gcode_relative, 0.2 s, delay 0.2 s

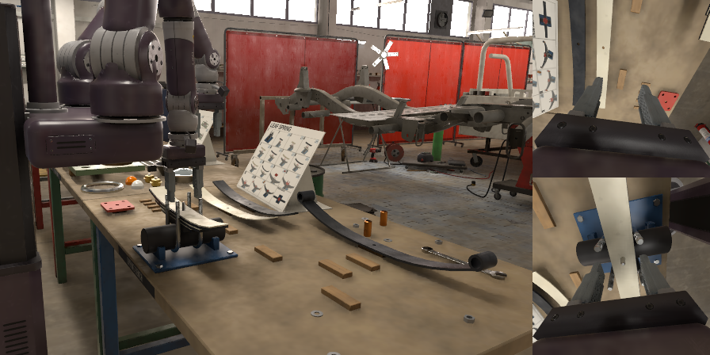R 239 3 149, 1 -1 -100, -100 0 -1, 58. L 432 297 263, -1 0 -100, -100 1 1, 58. Base. Camera -170 -1039 425, 51 83 -20, 85 -52 2

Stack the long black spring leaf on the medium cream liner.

T1 G91 G1 X33.9 Y-28.9 Z12.3 A0.3 B0.0 C0.0 S58.4
T2 G91 G1 X28.3 Y-2.5 Z-37.2 A0.0 B0.0 C0.0 S61.8
